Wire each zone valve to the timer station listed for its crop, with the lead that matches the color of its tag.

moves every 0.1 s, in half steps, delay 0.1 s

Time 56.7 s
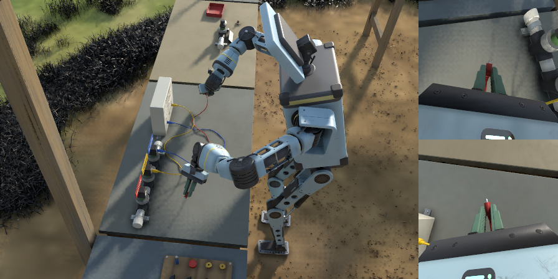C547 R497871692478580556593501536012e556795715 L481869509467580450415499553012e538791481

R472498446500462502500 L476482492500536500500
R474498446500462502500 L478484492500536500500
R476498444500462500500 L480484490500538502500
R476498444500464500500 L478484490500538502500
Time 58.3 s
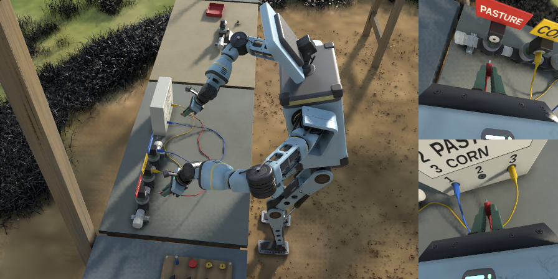C547 R468872648439579508512500599012e544793699 L455858503439579505506499600012e552784467

R472506502498496500500 L472504504
L492502500500502502500
hold
hold
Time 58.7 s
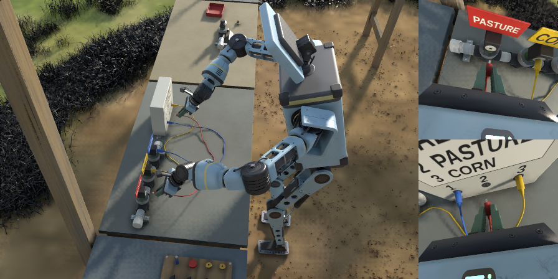C547 R463873648439579505509501600012e543795696 L450859504439579506510500600012e547785471

R500500502
hold
hold
hold
R488498506502500500500 L490500500500500498500
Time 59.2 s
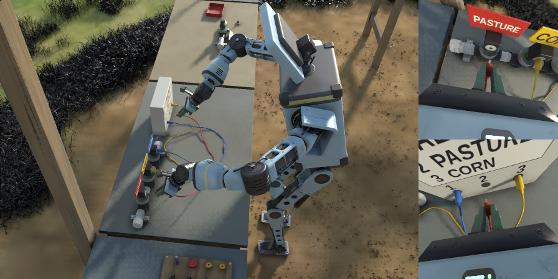C547 R463873648439579505509501600012e543795696 L450859504439579506510500600012e548785471

R476496512 L478502500500498498500
R470498510 L472504502
R470500508 L474502502
R478500504 L480500502
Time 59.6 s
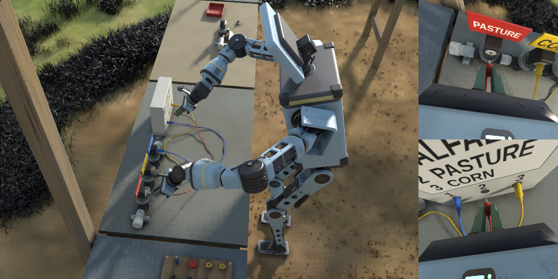C547 R459872650439579506509500600012e542795695 L446859504439579506509499600012e545786473

R486500502 L486500502
R488500500 L486500500
R486500502 L486500502
R482498504e494496488 L484500502
